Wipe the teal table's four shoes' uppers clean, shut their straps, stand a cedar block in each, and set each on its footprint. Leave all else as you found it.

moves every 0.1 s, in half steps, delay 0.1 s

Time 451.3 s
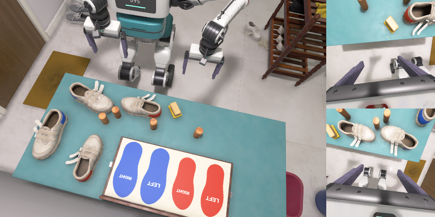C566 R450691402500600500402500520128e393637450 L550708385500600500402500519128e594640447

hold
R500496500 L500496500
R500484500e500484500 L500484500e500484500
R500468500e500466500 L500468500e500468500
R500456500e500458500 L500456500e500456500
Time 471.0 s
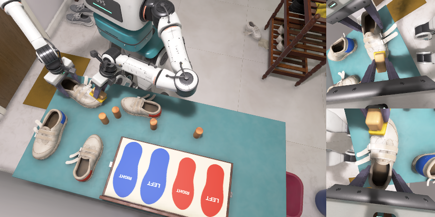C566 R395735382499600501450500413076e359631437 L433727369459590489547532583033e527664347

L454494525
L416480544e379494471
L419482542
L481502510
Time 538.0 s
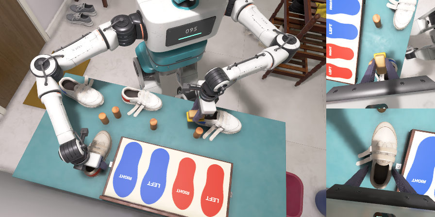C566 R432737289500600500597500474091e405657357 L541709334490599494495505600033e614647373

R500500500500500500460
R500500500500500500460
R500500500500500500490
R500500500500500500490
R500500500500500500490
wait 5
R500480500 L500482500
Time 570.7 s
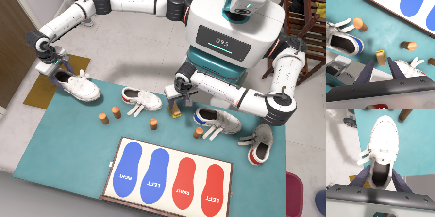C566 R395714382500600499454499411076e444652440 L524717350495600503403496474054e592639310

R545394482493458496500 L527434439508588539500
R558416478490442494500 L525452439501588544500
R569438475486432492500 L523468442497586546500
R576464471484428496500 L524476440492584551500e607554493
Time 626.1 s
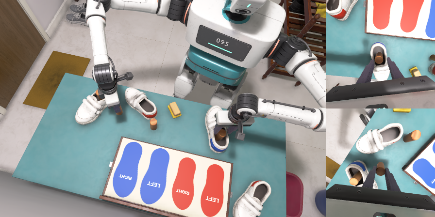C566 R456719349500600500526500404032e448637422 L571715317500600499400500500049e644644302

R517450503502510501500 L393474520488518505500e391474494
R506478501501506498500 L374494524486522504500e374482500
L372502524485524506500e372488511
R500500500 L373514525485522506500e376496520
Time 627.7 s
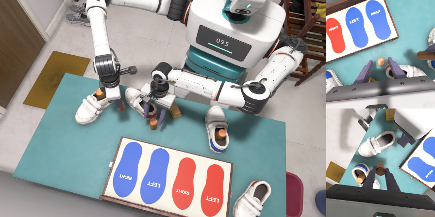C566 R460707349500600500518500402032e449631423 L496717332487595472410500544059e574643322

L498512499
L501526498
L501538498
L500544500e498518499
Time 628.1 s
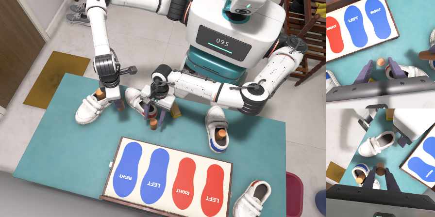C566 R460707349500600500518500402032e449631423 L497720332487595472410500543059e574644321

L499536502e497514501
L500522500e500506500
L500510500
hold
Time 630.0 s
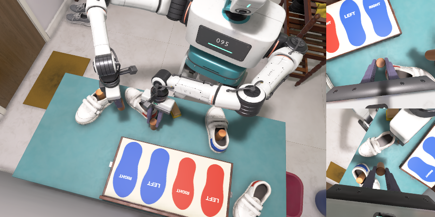C566 R460707350500600500517500402032e449631423 L496727332487595472410500544033e573647322

R603488521500562500500 L556440461500506500500
R622500525500572500500 L581450442500506500500
R614508522501570498500e519468479 L594464434500508500500e603470443
R570520514501546498500 L600472428501508498500e613476449
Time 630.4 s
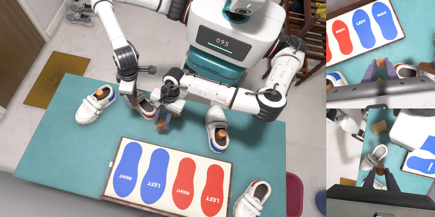C566 R479702353499600499478499402032e451626423 L507714324485595473412500547033e586640313

R529530505501518498500 L603476427501508498500e617486458
R506522501 L603482427501508498500e622494467
R500508500 L604488425499508497500e621502476
L604488425499508497500e622506486
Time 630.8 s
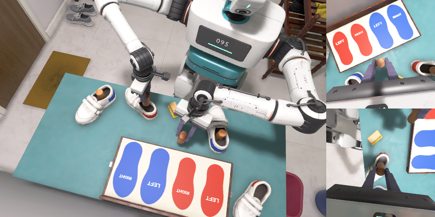C566 R488707355500600500459500409032e453624420 L529709308483595474415499553033e612636303

L606490426501508498500e623508498
L604490425501508498500e620512507
L603488427498508499500e612514517
L603488427498508499500e605514525
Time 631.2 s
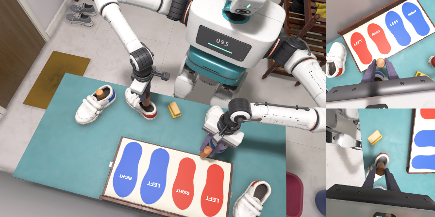C566 R488707355500600500459500409032e453624420 L552706292481595475419499558033e640639302

L604488425501508498500
L604490425501508498500
L603492427499510497500
L603492427498510499500
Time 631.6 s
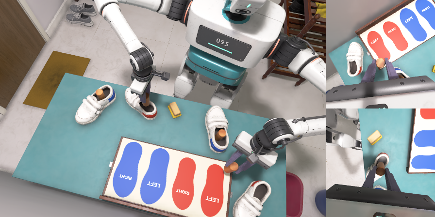C566 R488707355500600500459500409032e453624420 L572704278480595477422499563033e661643309

L604494425498508499500
L602498429498508499500e543512529
L591502436498508499500e534506526
L555516460
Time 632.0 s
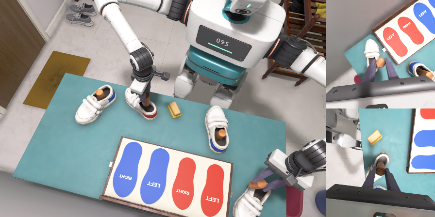C566 R488707355500600500459500409032e453624420 L597703260479595478427499568033e674647316

L520526484
L504520497
hold
hold
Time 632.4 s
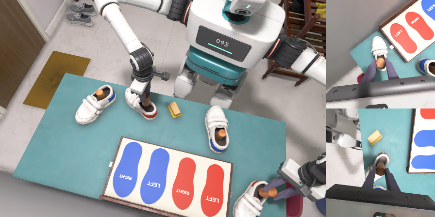C566 R488707355500600500459500409032e453624420 L605707255478595478428500570033e677649318

hold
R500518500 L498518499
R500540500 L499538497
R500562500 L499560497
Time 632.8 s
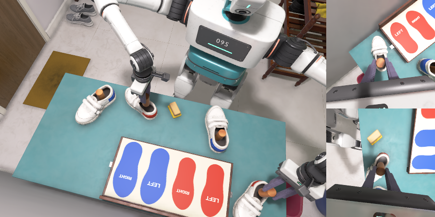C566 R488708355500600500459500409032e453625419 L605708255478595477428500570033e677649318

R500570500 L501572498
R500556500 L501558498
R500534500500502500516 L500534500500500500516
R500514500
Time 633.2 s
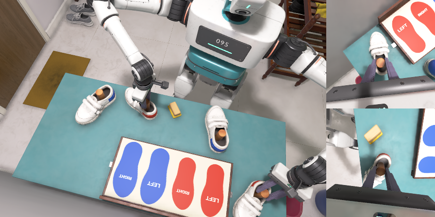C566 R488722355500600500459500409032e451630416 L605722254478595478428500570033e677652318

L500504500
L500502500
hold
hold
hold
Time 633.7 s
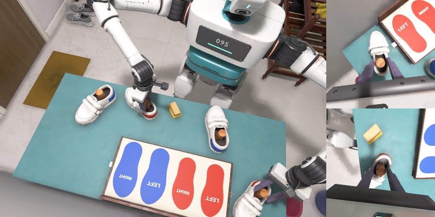C566 R488723355500600500458500409048e451631415 L605723254479595478428500570049e677653317

R500480500500498500500 L500482500
R496462503499490502540 L499460502500502500540
R481458505498456503540e497486526 L493434512502514497540
R466466508497420505540e490498538 L485424526502530492540
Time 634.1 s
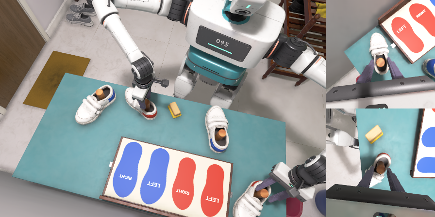C566 R487718355499600500465499406048e451629417 L605717254478595478430500571049e677652318

R457476511497402505540e487508543 L470440550502556485540
R455486514498396508535e487516543 L460470576503582479540
R455492511500396509500e489514540 L455490585505594480522
R456496512501396510500e490516538 L455500585505596482500
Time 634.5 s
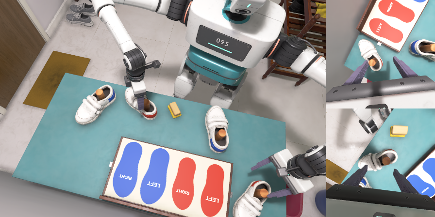C566 R478713358496600496536498407098e449630426 L598706267482598489471505596098e673647315

R456498512500396512500e492516539 L455510585507596488500
R456500512502396513500e492518539 L454518586509596491500
R455500511504396514500e494518536 L454522586512596495500
R455500511503396515500e497518535 L455524585514596499500
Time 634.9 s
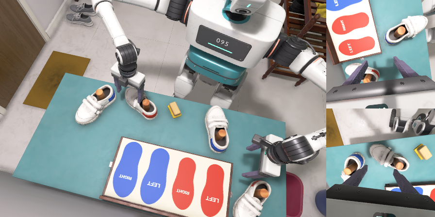C566 R469713361492599492591504459098e447634434 L588709286489599505542500591098e666646311

R455498511505396516500e496516539 L455524585514596503500
R456498512505396516500e499518534 L453520584517594507500
R456500512506398517500e500516532 L457520581517590510500
R456500512508398518500 L461520574517584514500
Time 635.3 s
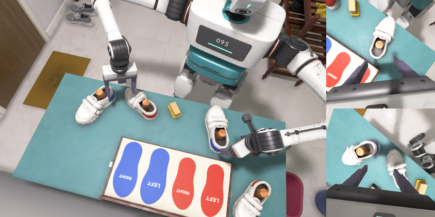C566 R459713363488599488592515535098e446638442 L578714304497598522591494540098e655647305

R456500512510398519500 L470514557514562512500
R455500511511398522500 L480508535509538508500
R457500511511398522500 L491504516504518505500
R457500511512398523500e504512530
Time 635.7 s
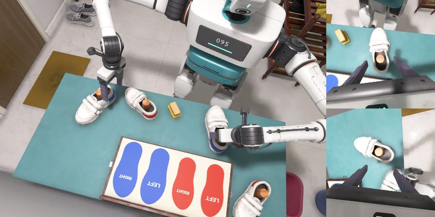C566 R449713366484597484539521590098e446642450 L572717315501595531600499500098e647650302

R456500512513398526500e505510528 Le503492502
R456502512513400526500
R456504512514404524500
R460506510514412524500
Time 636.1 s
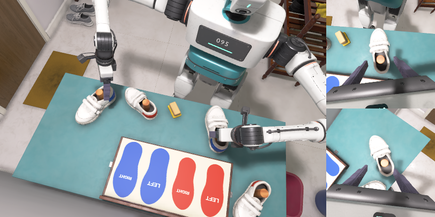C566 R440713368481596480464512592098e447646456 L572717315500595531600500499098e647650302

R471512507510436519500
R484520505508462511500
R494516503504484505500
hold
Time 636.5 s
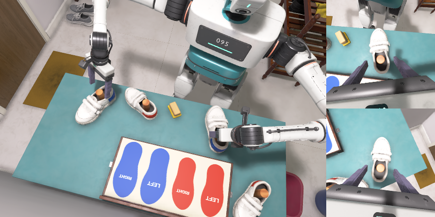C566 R435716370479595478430501571098e448649460 L572717315500595531600500499098e647650302

hold
hold
R501512498 L500512500
R501528498 L500528500
R500548500 L500548500
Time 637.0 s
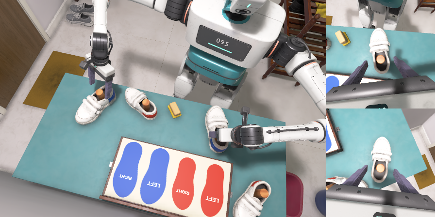C566 R435717370479595478428500570098e448649460 L572717315500595531600500499098e647650302

R502562501500502500500 L501564498
R502564501 L501564498
R501554498e495516493 L500554500
R500540500e498512495 L498538499
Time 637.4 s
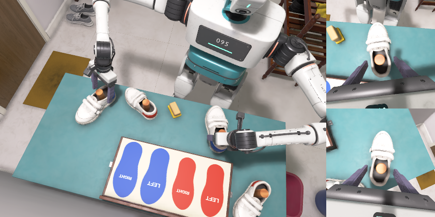C566 R435729370478595478429500571098e447651458 L572730315500595531600500499098e646656302

R499524502 L500524500
R500508500 L500512500
hold
hold
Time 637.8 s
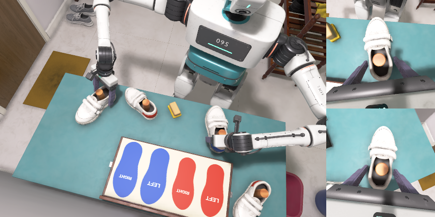C566 R435735370478595478429500571098e447652457 L572736315500595531600500499098e646658302

R500500500500500500460 L500498500500500500460
R500500500500500500460 L500498500500500500460
R500500500500500500460 L500500500500500500460
hold
R500500500500500500460 L502500501500500500460
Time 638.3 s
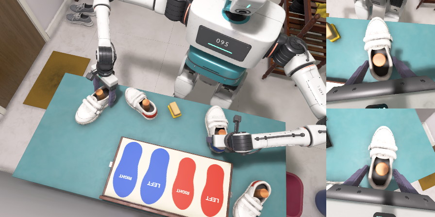C566 R435735370478595478429500571086e447652457 L572735315500595531600500499079e646658302

R500500500500500500490 L500500500500500500490
R500500500500500500490 L500500500500500500490
R500500500500500500490 L500500500500500500490
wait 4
R511488485 L500480500e503484499
R521474466 L500454500
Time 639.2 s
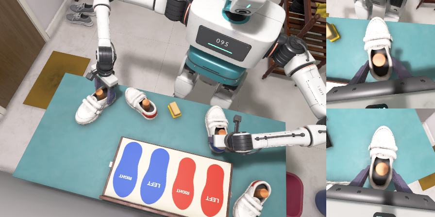C566 R435735370478595478429500571076e447652457 L572735315500595531600500499077e646658302

R537452438 L494420499500494500500
R551434421 L486398497502486501500
R559428411 L464404491502460501500e493462501
R560428410 L440426485502432501500e488462500
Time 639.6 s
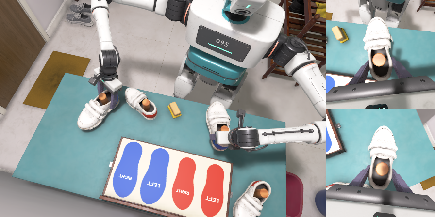C566 R443726358479595479429500571076e445647445 L571720314498595530600500504077e647652302

R558428409 L427450480501420498500
R557428410 L425470479501418498500
R557432415 L428486478502418501500
R554436420 L429498476501418503500e476484498
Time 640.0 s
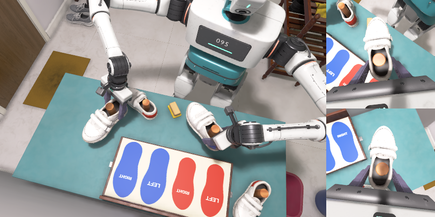C566 R455711338479595479429500571076e447637424 L556709310483595525582499557077e642645302

R540450440 L429504476501418503500e467482498
R524468461 L429504476500418500500e460480498
R510486483 L430504477500418500500e448482498
L431504475499418502500e444478501
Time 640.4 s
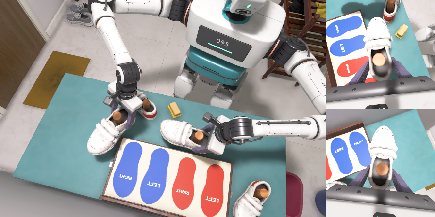C566 R464701325479595479429500571076e453631410 L541709305472595510534500594077e635641301

L432504474501418503500e435474505
L434504475501418503500
L436504475499418502500
L438506476499418502500
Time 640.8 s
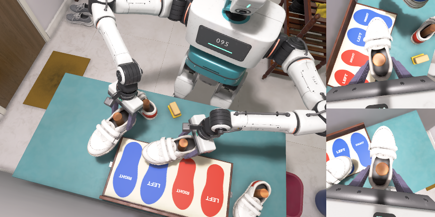C566 R465700324479595478429500571076e453631409 L526710299471595491472500596077e620636302

L438506476501418503500
L438506476501418503500e401496534
L439506477498422503500e399500542
L445508480496428503500e406512546
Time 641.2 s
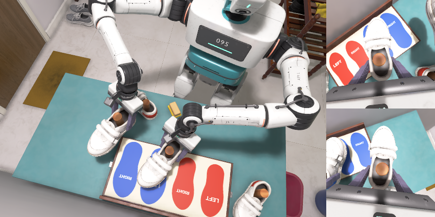C566 R465700324479595478429500571076e453631409 L512712294482596477421500561077e598635308

L463518488499448502500e432520535
L481522494499472502500
L495514497
L500504500497498501500
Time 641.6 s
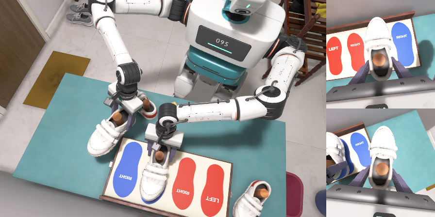C566 R465701325479595478429500571076e453631409 L503716291492595471403500526077e583639316

L500498500
R500498500499500502500
L499498497
L499506493
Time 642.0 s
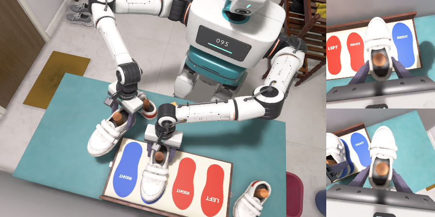C566 R465700324478595478429500571076e453631409 L503717291493595470403500525077e582639316

L498516487
L497536489
L497552494
L499544497
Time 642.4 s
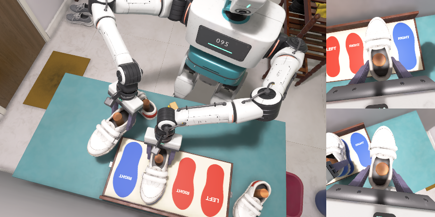C566 R465700324478595478429500571076e453631409 L503721289493595471403500525077e581642316

L501526498499500502517
L500510500
hold
hold
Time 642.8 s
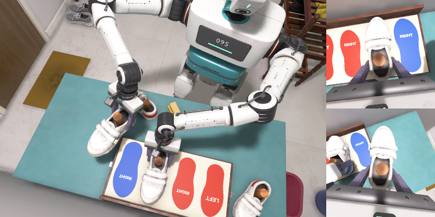C566 R465700324478595478429500570076e453631409 L503728289492595470403499525077e581646315

hold
L502500501
hold
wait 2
L500480500
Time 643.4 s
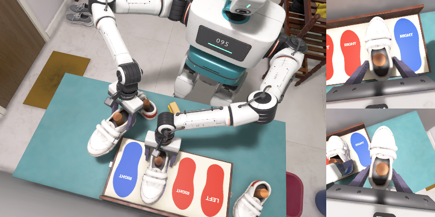C566 R465700324478595478429500571076e453631409 L503728289492595470403500525094e581646315

L500456500
L500424500e502458505
R501498498499498502500 L502402501500500500497e507444508
R506502481499488502500 L511390497501502498500e515444506
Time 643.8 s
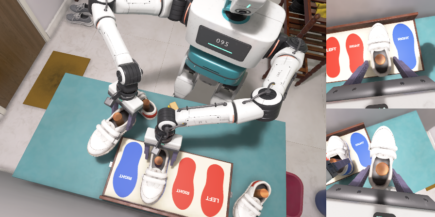C566 R465700324478595478429500570076e453631409 L503716289492595470403500525094e582641315

R514508459499474502500 L528396491502504497500e529450498
R522522428500458500500 L563424478505508496500e560458479
R530538405498444499500 L597460470508512493500e590472461
R532550406497444501500 L618492461511516492500e608488455
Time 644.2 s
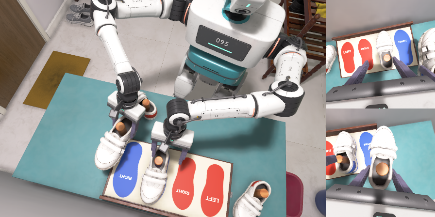C566 R468704313485595474414500551076e455633403 L512697286493596472405501530091e589630314

R526552421496454503500 L623508461511518492500e610500459
R515546456496474503500 L624516462509518491500e610508468
R506536485 L624518462509516491500e609512476
R500518500499498502500 L624518462511516492500e603516484
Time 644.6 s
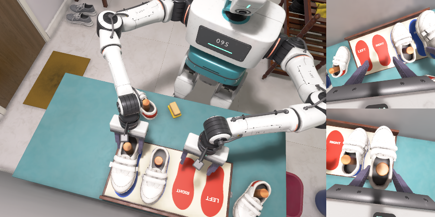C566 R473715299492595470403500526076e459641392 L539698277494598480410503543091e614629305

L623516461511518492500e601520492
R500498500 L623516461510518494500e595520498
R500498500498500499500 L622516463510518494500e591522505
R500498500 L622516463510518494500e582524509
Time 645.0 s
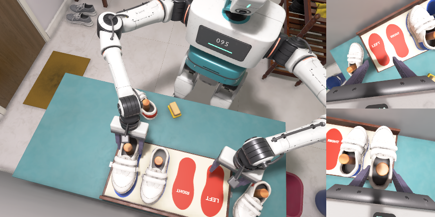C566 R473717300492595470403499525076e459642392 L562701270496599487415503553091e636633303

L623516461510516494500e573520513
L623518461510516494500
L619524464510518494500
L603542468507516495500
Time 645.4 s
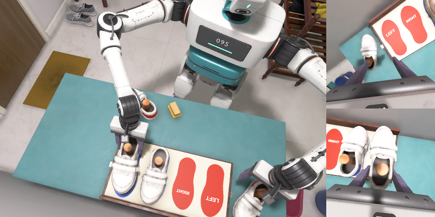C566 R473717300492595470403500525076e459642392 L592706260498600496424501565091e653638306

L579554473505512496500
L545552486
L515540494501502498500e503510499
L500522500e497502498
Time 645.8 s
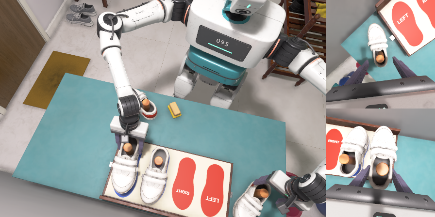C566 R473717299492595470403500525076e459642392 L607716256500600500429500571091e660644308

Le498500499
L500500500
hold
hold
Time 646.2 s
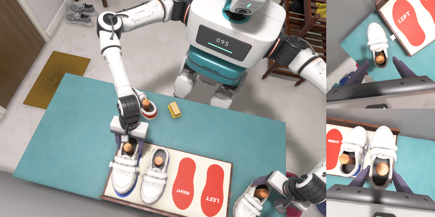C566 R473717300492595470403500525076e459642392 L607718256500600500429500571091e660644308

hold
R498506492 L500512500499498502500
R496518486 L500528500
R498538487 L501548498500498500500
R498550492 L501562498500496500500
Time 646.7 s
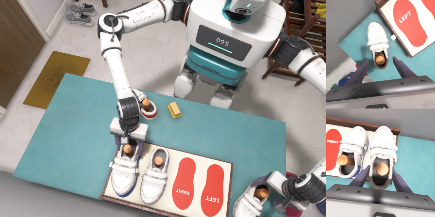C566 R472718299492595470403500525076e460643390 L607720256500600500429500570091e661646308

R497542496 L502564501500498500500
R500526500 L502554501e495510497
R502510501 L500538500e491506495
L500522500
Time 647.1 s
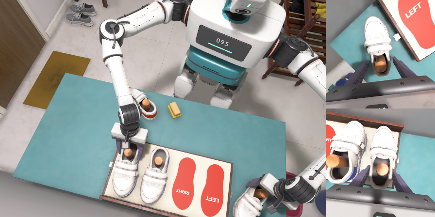C566 R472728297492595470403500525076e460648389 L607734256500600500428500569091e659649307

L500510500
hold
L500500500
R500502500500500500517 L500500500500500500460
L500500500500500500460
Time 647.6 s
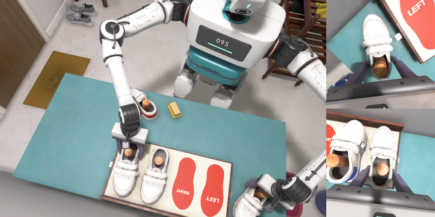C566 R472728297492595470403500525076e460648389 L607737256500600500428500569091e659650306

L500500500500500500460
L500500500500500500460
L500500500500500500490
L500500500500500500490
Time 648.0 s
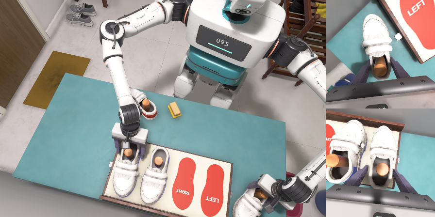C566 R472728297492595470403500525093e460648389 L607737256500600500428500569069e659650306

L500500500500500500490
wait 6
R500480500 L500480500
R500458500 L500456500
R499424502500502500500 L498420499
R502402505501506498497e505448507 L495394502500498500500
